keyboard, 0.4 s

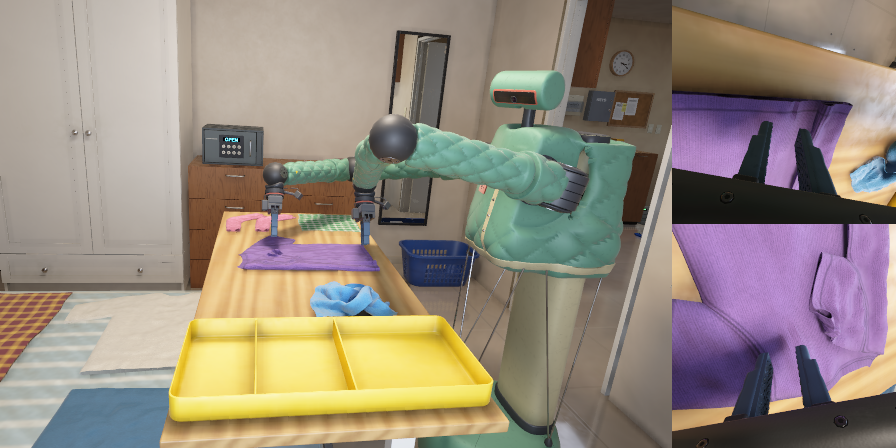R -182 486 1524, 6 90 -42, 14 -43 -89, 24. L 134 487 1497, 6 91 -42, 13 -42 -90, 24. Base. Camera 546, 2 28 96, 100 -7 0

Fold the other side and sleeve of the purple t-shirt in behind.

R> a3 r1 w16 i5 j1 z14 L> a2 r1 w13 i5 j1 z12
